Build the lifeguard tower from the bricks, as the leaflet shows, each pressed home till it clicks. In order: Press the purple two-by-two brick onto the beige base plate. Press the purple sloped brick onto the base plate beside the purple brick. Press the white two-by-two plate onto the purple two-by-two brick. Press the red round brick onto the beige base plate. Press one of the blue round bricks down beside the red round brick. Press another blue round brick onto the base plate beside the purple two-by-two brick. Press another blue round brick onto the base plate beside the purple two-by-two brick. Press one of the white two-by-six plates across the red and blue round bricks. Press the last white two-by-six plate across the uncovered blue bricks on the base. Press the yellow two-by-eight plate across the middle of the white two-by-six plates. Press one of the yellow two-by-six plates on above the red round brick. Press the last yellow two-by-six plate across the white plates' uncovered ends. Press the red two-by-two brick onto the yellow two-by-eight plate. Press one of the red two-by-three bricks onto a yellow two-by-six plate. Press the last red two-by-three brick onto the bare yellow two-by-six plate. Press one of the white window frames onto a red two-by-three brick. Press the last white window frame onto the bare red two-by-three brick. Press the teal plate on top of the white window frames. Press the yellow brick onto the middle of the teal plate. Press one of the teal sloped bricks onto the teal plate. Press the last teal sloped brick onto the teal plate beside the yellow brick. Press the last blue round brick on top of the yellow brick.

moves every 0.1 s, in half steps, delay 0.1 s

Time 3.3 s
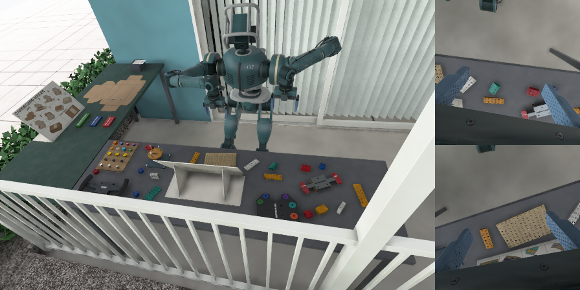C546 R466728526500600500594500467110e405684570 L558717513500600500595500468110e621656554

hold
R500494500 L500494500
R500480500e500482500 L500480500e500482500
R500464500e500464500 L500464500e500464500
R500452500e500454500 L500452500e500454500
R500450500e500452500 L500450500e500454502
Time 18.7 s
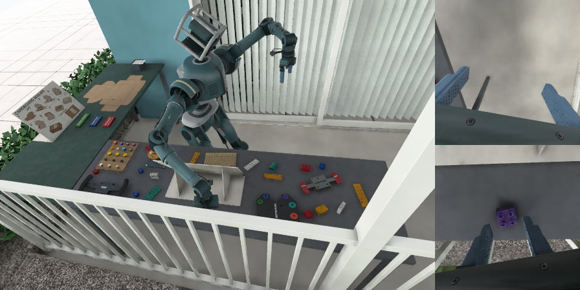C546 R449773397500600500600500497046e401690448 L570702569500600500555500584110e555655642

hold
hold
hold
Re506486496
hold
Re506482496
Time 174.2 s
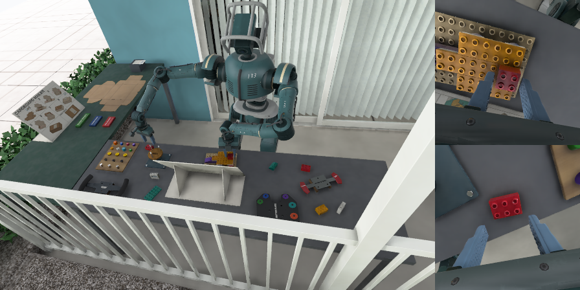C546 R347774535500600500411500545063e385685591 L479769486499600499599501488039e545697454

L538466492502504498500
L569478483500506500523e569474485
L593492476500506500500
L607502474500508500500
L611506474500508500500
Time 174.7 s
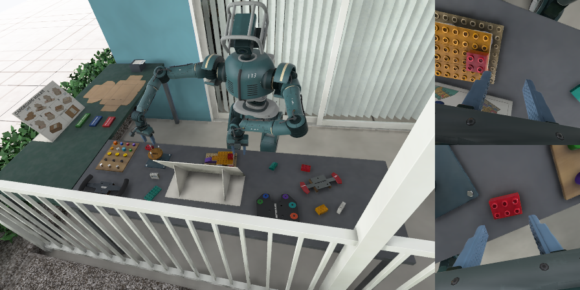C546 R347774535500600500411500545063e385685590 L495763482500600500599500484054e558691451

L611506474500508500500
L609506474500508498500e619484523
L611508472500506498500e623482535
L611508472500506498500
L611508472500508500500
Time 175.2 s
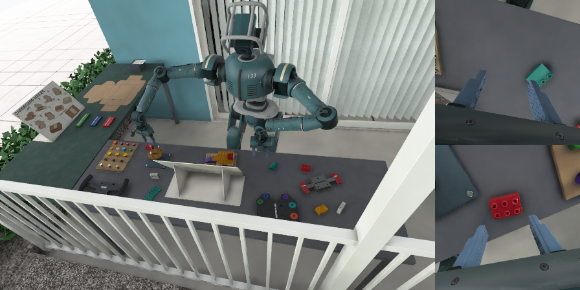C546 R347774535500600500411500545063e385686590 L524765475500600500597500477062e591689455

L609506472500508500500
L611506472498508498500
L611506472498506498500
L611508474500506498500
L613508472500508498500
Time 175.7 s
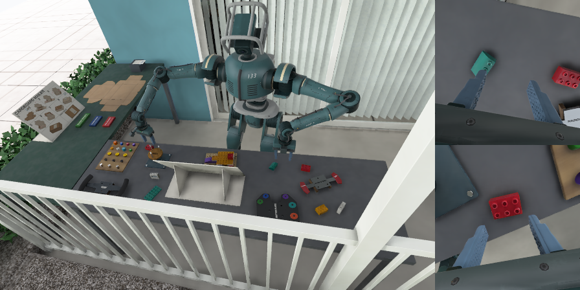C546 R347774535500600500411500545063e385686591 L553767468499600500595501470062e622687477

L611508472500508500500
L601512476500508500500
L591520480e527498567
L561526484498504498500e513502537
L530526491498504498500
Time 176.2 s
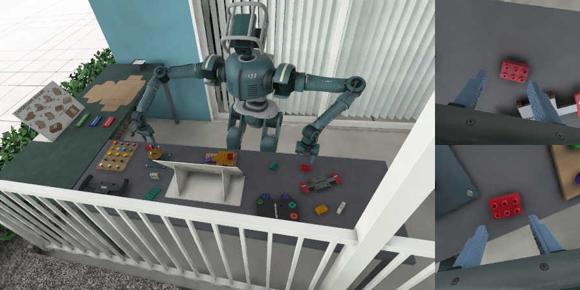C546 R347774535500600500411500545063e385686591 L580771462500600501594501465062e636685500

L508516496
hold
L500500500500500500500
hold
hold
L496508500
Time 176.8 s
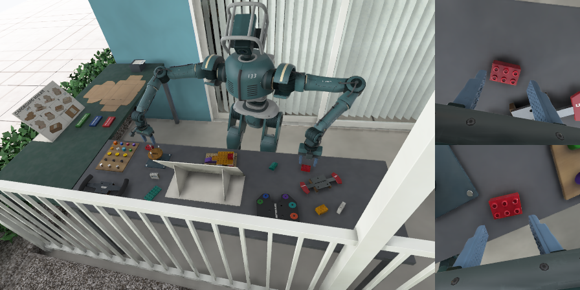C546 R347774535500600500411500545063e385686591 L582773461500600500593500463062e636685501

L494520500
L494532498
L496538498500500500489
L498534500
L500522500
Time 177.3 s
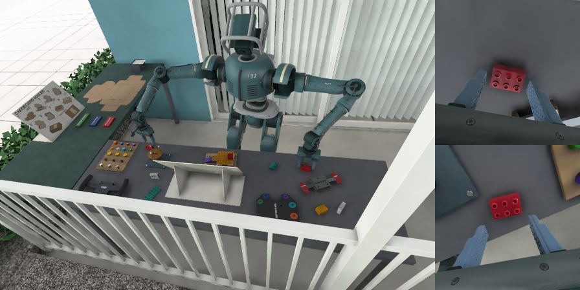C546 R347774535500600500411500545063e385686591 L581781461500600500593500463053e634685496

L500510500
L500504500
hold
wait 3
L500498500500502500460
L500498500500502500460
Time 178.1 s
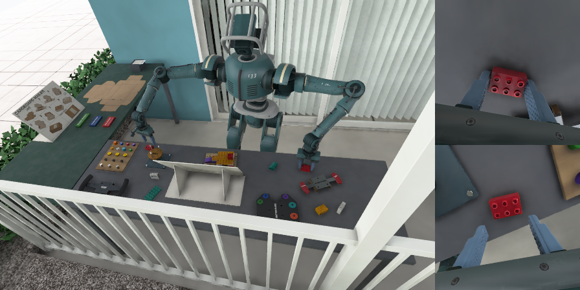C546 R347774535500600500411500545063e385686591 L581783461500600500593500463051e634686495

L500490500500500500460
L496480502500498500490
L482468503500498500490
L462464506500496500490
L431468511502496500500
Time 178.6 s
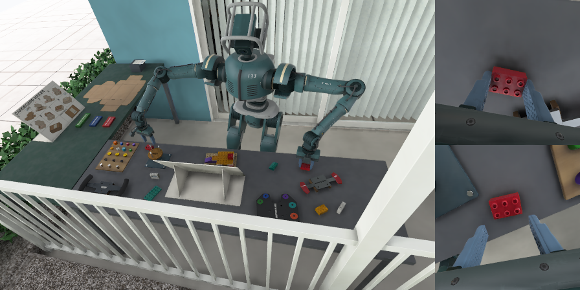C546 R347774535500600500411500545063e385686591 L578777461500600500593500463046e634685495

L407474514502494500500
L395480516500494500500
L393484518500494502500e438502409
L393486520500492502500
L393484518500492500500
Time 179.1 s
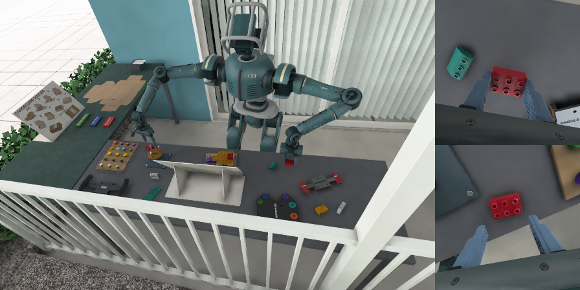C546 R347774535500600500411500545063e385686591 L556772465500600500595500468046e624687479

L393484520502492500500
L393484518502494502500
L393486518500494502500
L393484518500492500500e390502446
L393484518500492500500e386500455
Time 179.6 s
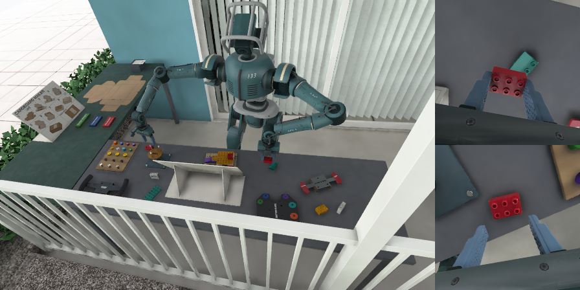C546 R347774535500600500411500545063e385685590 L528768470500600500597500474046e599688459

L393484516500494502500e387500468
L395484518502494502500e391500478
L393482518502492502500
L393484518500492500500
L395486518500494500500
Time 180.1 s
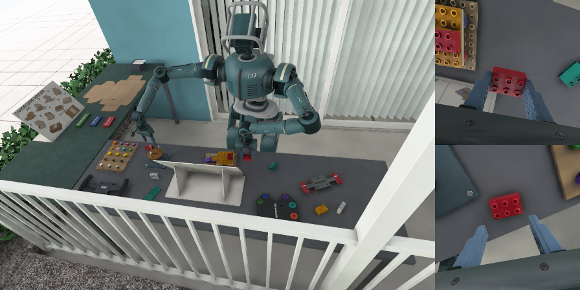C546 R347774535500600500411500545063e385685590 L500763475500600500598500481046e569688450

L403494516500494502500
L417504515500494502500
L444514510
L472520503500498500500
L492514500
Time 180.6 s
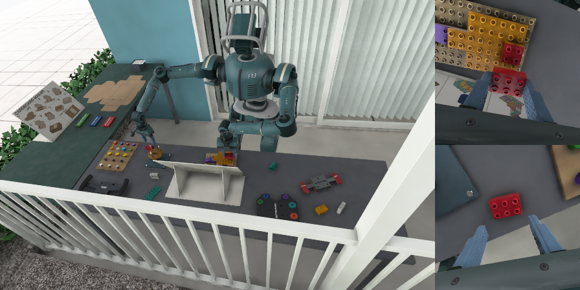C546 R347774535500600500411500545063e385685590 L477763479500600500599500486046e546691453

L498506500
hold
hold
L502506498
L502514498498500500500
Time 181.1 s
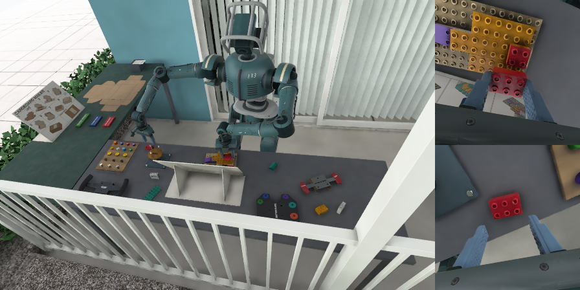C546 R347774535500600500411500545063e385685590 L475765479500600500599500487046e544692453

L502524498498500498500e494504502
L502530500498500498500
L500524502
L500516502
L500510502
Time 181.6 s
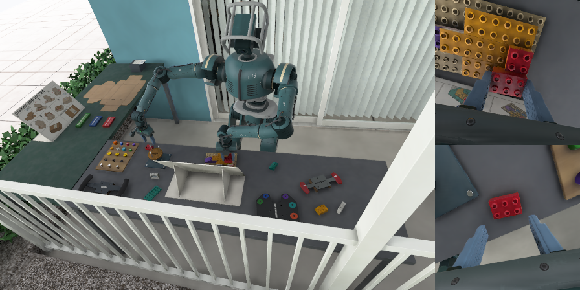C546 R347774535500600500411500545063e385686591 L476771479501600499599499487046e543694454

L500508500
L500510500
L502514500
L502520500
L502524500
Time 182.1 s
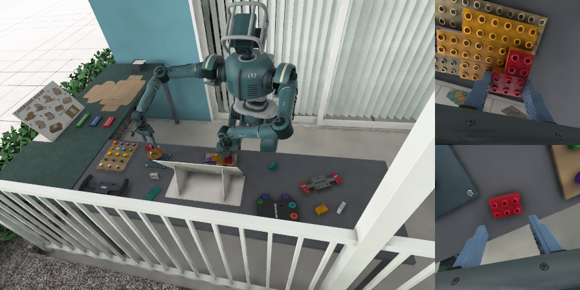C546 R347774535500600500411500545063e385686591 L476773479500600499599499487046e543696454

L502526500
L504532500
L504534500
L504536502
L504538502
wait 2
R494508492494500502500 L502520500
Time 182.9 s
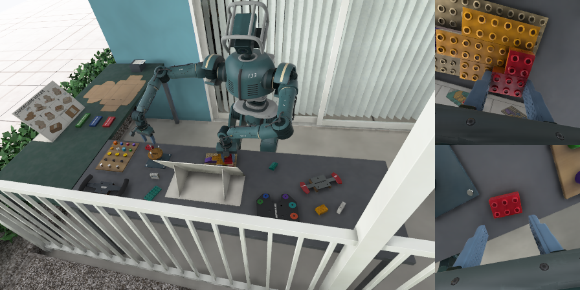C546 R347774536500600500411500545063e385686590 L476773479500600498599499487046e543696454

R489516484488500506500 L500504500
R487522481484500507500 L500500500
R487522479484500509500 L500500500502500498510
R491524486488500508500 L500500500500500498509
R494524492 L500500500500500500500
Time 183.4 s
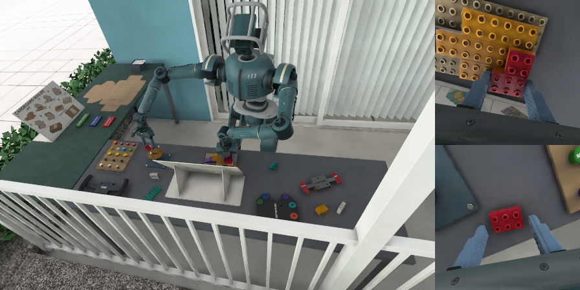C546 R344779532494599489411500545063e386687592 L476773479501600499599499487054e543696454

R498520498
R500512498500500500460 L500498500
R500506498500500500460 L500486500
R500502500500500500460 L500474500
R500500500500500500460 L504464498500498500500e508474494
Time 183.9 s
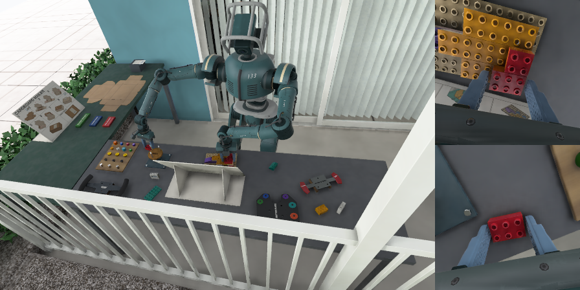C546 R344782531493599487411500545049e386689590 L476771479500600499599499487055e543696454

R500500500500500500490 L514462495502494500500e516472493
R500500500500500500490 L543468486502490500500
R500498500500500500490 L571476475500486500507
R502486502502500500500 L593488466500484500500
R504474506504500498500 L604496464500482500500
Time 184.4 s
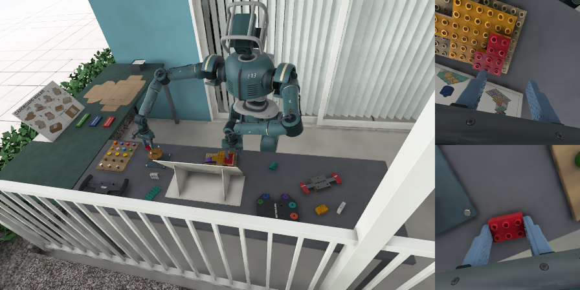C546 R344782531494599488411500545046e386689590 L486763475500600499600500495062e553690451

R507466514510500494500 L608500462500482500500e620488503
R509464518516500491500 L610502460500480500500e620484513
R507472516512500492500 L608502462500480500500
R508480510506500496500 L606502462500482500500
R514488503 L606500456500482498500
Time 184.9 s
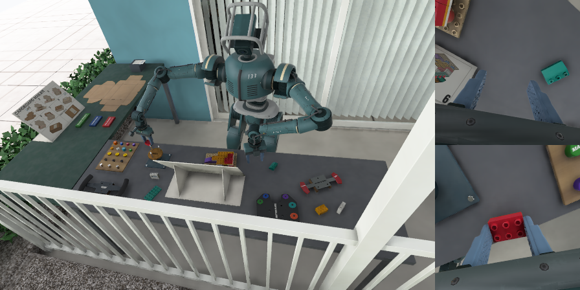C546 R346774534499600496411500545046e386686592 L515763465499600500599501513062e584687453

R526494495502498500500 L604500452500480498500
R551496486502496500500 L604502448500480498500e594492554
R573494479502494498500 L600502446500482500500e582488555
R591490474502492498500 L600500440500482500500
R599490472504492498500 L594500440500482500500
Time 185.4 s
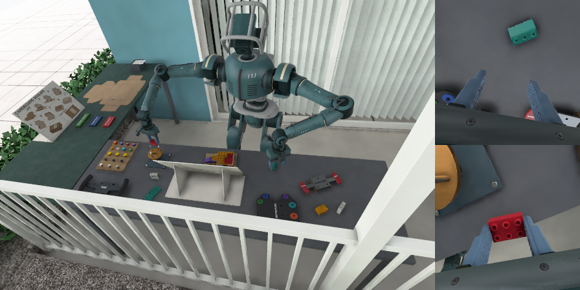C546 R358772531499600498409500542046e386685594 L542763451499600500596501529062e611685467

R603490470502494498500 L593500434500480498500
R603490470502494498500e496492488 L591502430500480498500
R603490470502492500500e495492480 L589502425500482500500
R603490470500492500500e499494472 L585500423498482500500
R603490472500492498500e497496468 L583500421498480500500
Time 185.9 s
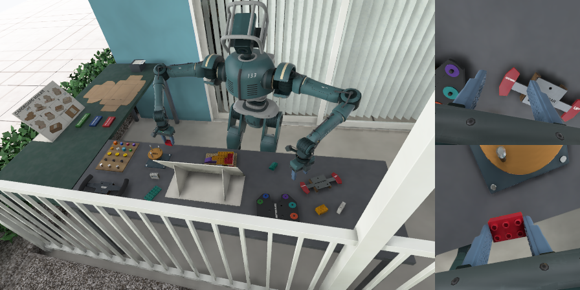C546 R386769523499600500407499536046e386683593 L566763433499600501589500546062e622685477

R601488470500492498500e496496460 L581500421498480498500
R603490470500492500500e498494448 L583500419500480498500
R605490470500492500500e498492440 L583500419500482500500
R603490470500492500500e503496430 L583500419498482500500
R603488468500494498500e507496422 L581502421498480500500
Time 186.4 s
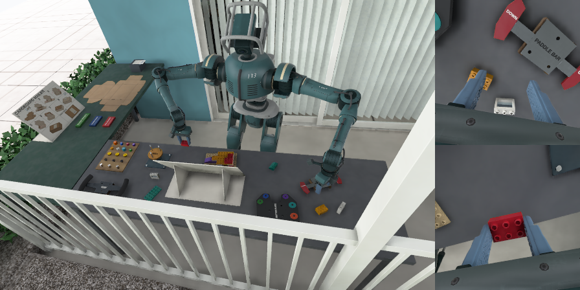C546 R413766515500600500404500529046e385682581 L588763412499600500580500561062e622685476

R601490470500494498500e511494418 L577510429500482498500
R603488470500492500500 L569516437500484498500
R603490470500492500500 L546524456498488498500
R603490470500492500500 L523528477498492500500
R601490470500492498500 L508516492
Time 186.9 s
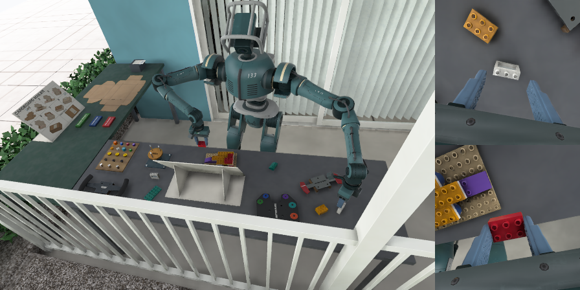C546 R441763507500600500403500523046e389681558 L604767396500600500570500571062e612687468

R603490470500492498500e550502406 L502506498
R603490470500492500500e556496406
R599490470500492500500
R593498472500494500500
R581508477498494500500
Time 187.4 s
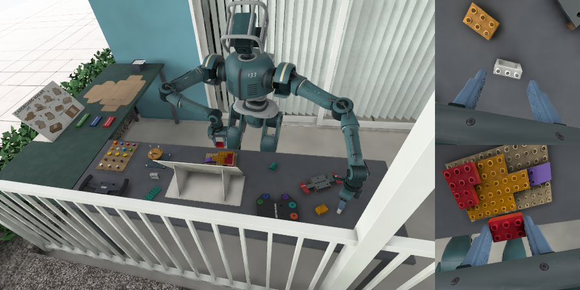C546 R468761499500600501401500516046e402681533 L605768395500600500570501572062e611688467

R553516484494496500500
R524522489488498500500
R506518492484498499500
R500508494482500501500
R498502496486500501500 L500500500
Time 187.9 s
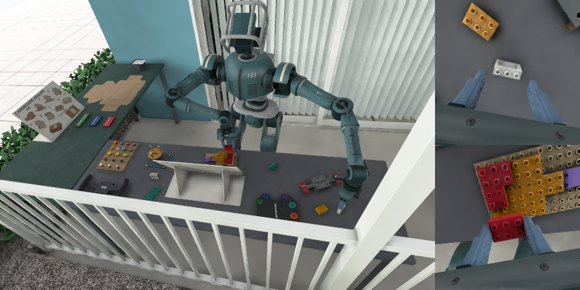C546 R478765496499600492401500513046e411685524 L605768395500600500570500572062e611688467

R500500498490500502500
R500500500494500500500
R500500500
hold
hold
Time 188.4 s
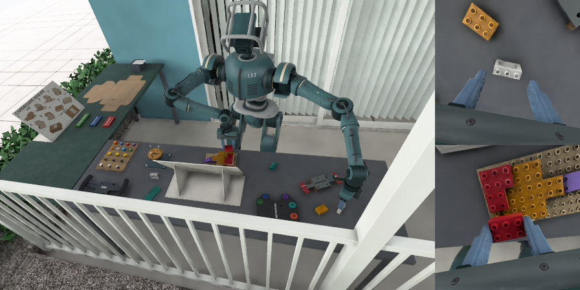C546 R478765495499599485401501513046e410685525 L605768395500600500570500572062e611688467

R500508496
R502516494e508500492
R502524496502500502500e510508490
R500528496e510516492
R500524498
R500516498
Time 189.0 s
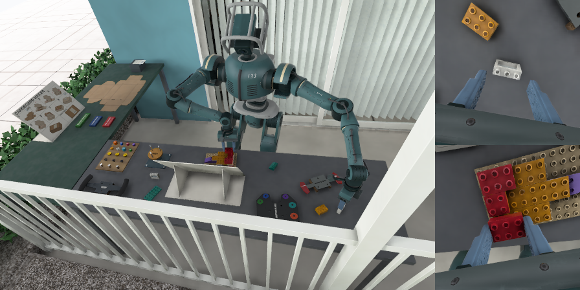C546 R478769494498599486401500513046e412687523 L605768396500600500570500572062e612689467

R500512500
R500508498
R500510500
R500514500
R500520500
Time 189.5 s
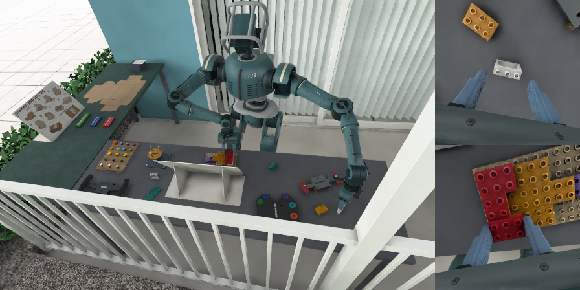C546 R478772494498599486401500513046e413689523 L605768396500600500570501572062e611689467

R500526502
R500528502
R498532502
R498534502502500500500
R498536502
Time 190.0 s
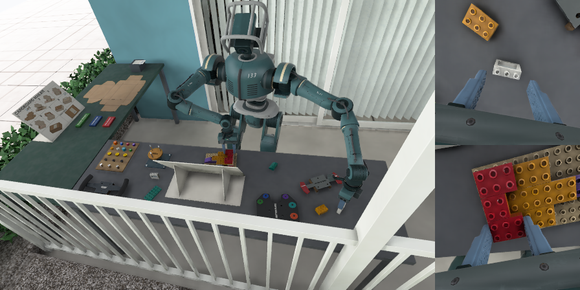C546 R478773494498599485401500513046e412690523 L605768396500600499570501572062e611689467

R498538502
hold
hold
R500520502 L498514496
R500506500 L498530496
R500502500 L498546498
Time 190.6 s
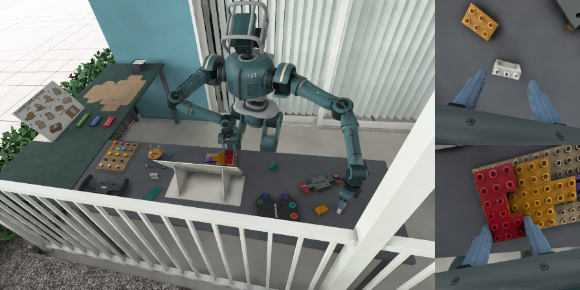C546 R478773494498599485401500513046e412690523 L605770396500600500570501572062e610690466

R500502500502500500510 L500550500500502500500
R500502500502500500509 L498544500
L500532500500500498500
L500516500
hold
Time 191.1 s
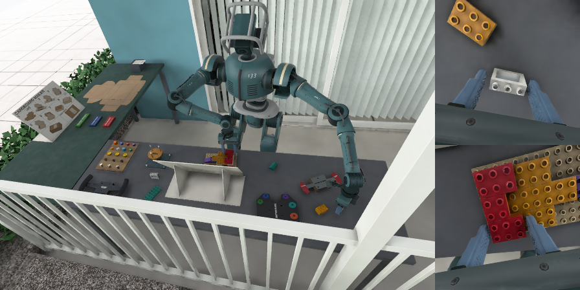C546 R478773494498599486401500513055e413690523 L604780395500600500570500571062e607694465

hold
L500500500500500500460
L500500500500500500460
L500500500500500500460
L500500500500500500460
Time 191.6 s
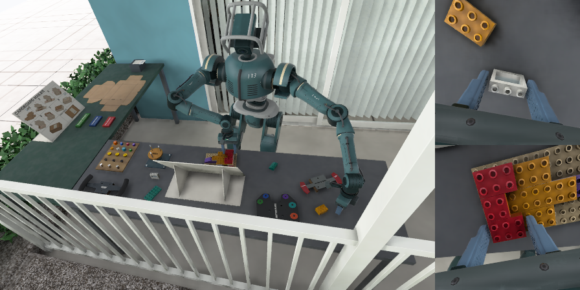C546 R478773494498599486401500513055e413690523 L605781395500600500570500571052e607695464

L500500500500500500490
L500500500500500500490
R500498500 L500502500500500500490
R500490502
R500480502
R500472504504500498500
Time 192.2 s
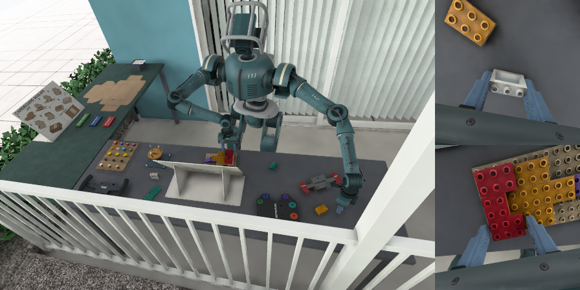C546 R478772494498599486401500513055e412689523 L605781395500600500570500571047e607695464

R502470506510500498500 L500500500
R502476506514500499500e504482496 L500492500
R502486504516500499500e506488494 L500480500500502500500
R500492502512500498500e504492496 L496466504500510500500
R498496502506500500507 L488456510500520500500
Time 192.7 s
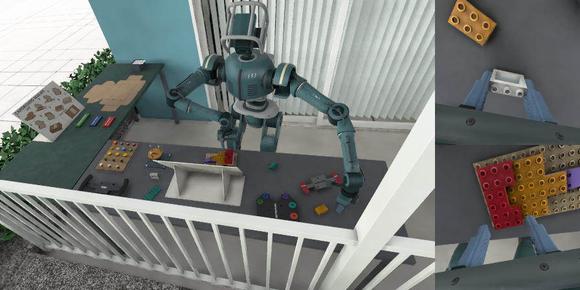C546 R478766495500600496401500513055e412685523 L604778395500600500571500570047e608694465

R492496502502504500500 L469452521500528500500
R482498503502508500500 L451456534500532502500e535468523
R466500507502518500500 L438466544500536500500
R450500510500526500500 L432478547502538500500
R438498510500532500500 L430490549502536500500
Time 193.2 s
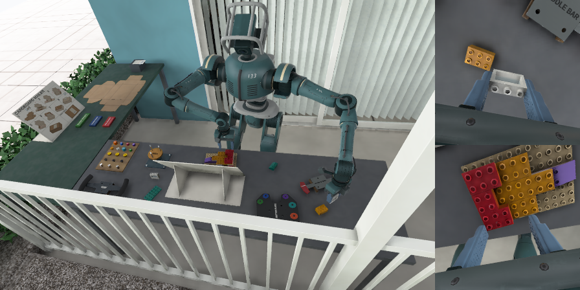C546 R473765497499600499402500522062e410685526 L593767403501600499588500547047e616687471

R432498509502536498500 L430494547500536500500
R428498511502536498500 L428496549500538502500
R429498511502536500500 L428496549502538502500
R435498511502534500500e466492549 L430498549502536500500
R442500510500530500500e472492545 L428498549500536500500
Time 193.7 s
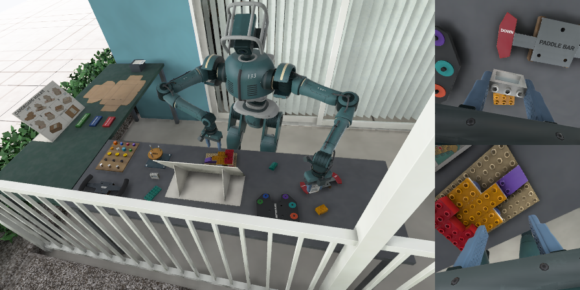C546 R455764499500600500415500552062e398684539 L575765416500600500599500515047e619686473

R458500506500522500500e481496531 L428496549500536500500
R474500503500514502500e489500518 L428496549500536500500
R488500502e494500508 L434496543500534500500
Re498500502 L442498540502530500500
R500500500500500500500 L459498528502522500500
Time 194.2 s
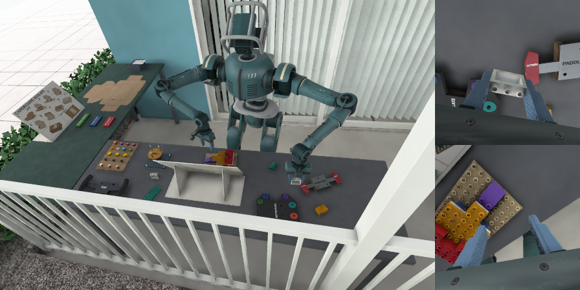C546 R446764501500600500423500564062e393683547 L557764429500600499599500483047e616685471

L473500519500514502500
L490500510500506502500
L498500502
hold
hold
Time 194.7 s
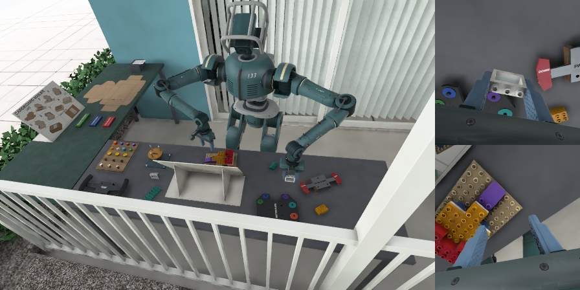C546 R447764501500600500423500564062e393683547 L552764432500600500597500474047e614685469

L500500500
B500498504
B500493510
B500487517
B501482524
B501477531
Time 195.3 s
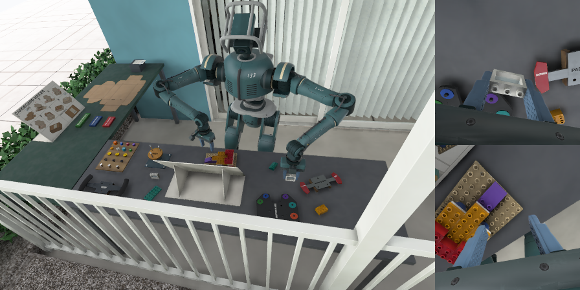C546 R446764500500600500421500561062e390683543 L553764435500600500597500478047e614685476

B501473536
B501470541
B501467545
B502465548
B502463550
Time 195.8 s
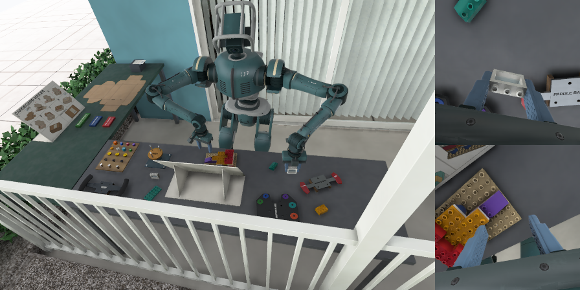C546 R442764497500600500414500550062e382683534 L558764447500600500600500491047e613685493

B502462552
B502462552
B502464550
B502465548
B501469543
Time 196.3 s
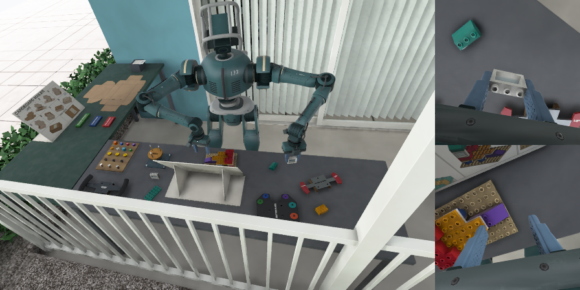C546 R439764491500600500406500533062e373683516 L561764464500600500600500509047e607685519

B501471539
B501475535
B501479529
B501484522
B500489515
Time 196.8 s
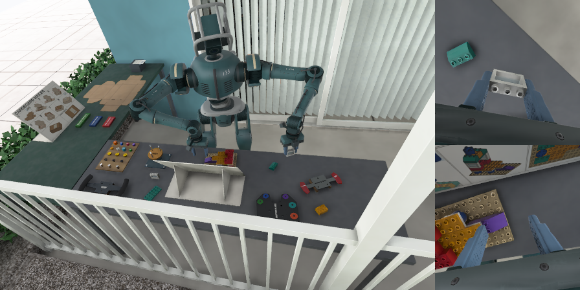C546 R436764487500600500402500520062e368683502 L561764476500600500597500523047e599685538

L500500500 B500494508
hold
hold
R500498500
R494488502
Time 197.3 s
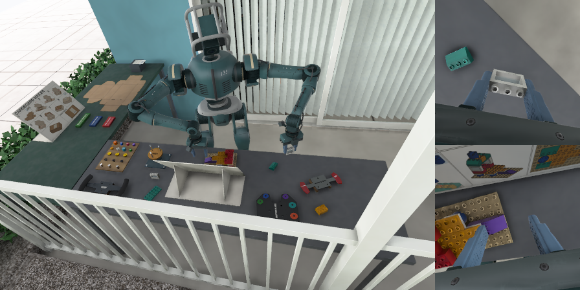C546 R436764486500600500401500517062e367683499 L561764479500600500597500526047e597685541

R484478505
R457474512
R429478519
R405486524
R395492524
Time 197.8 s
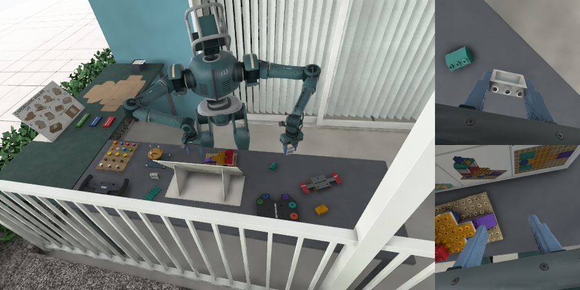C546 R427759488500600500401500517062e358680506 L561764479500600500597500526047e597685541

R391496512e424496595
R392496498e436494594
R395496478
R398496460
R402498448502500500500
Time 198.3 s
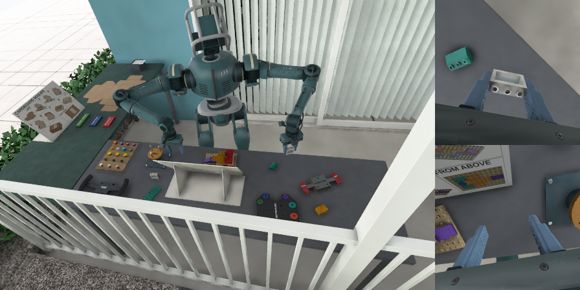C546 R399758489500600500401500517062e340680530 L561764479500600500597500526047e597685541

R404498440
R406504438
R410512440
R424530449
R442546460
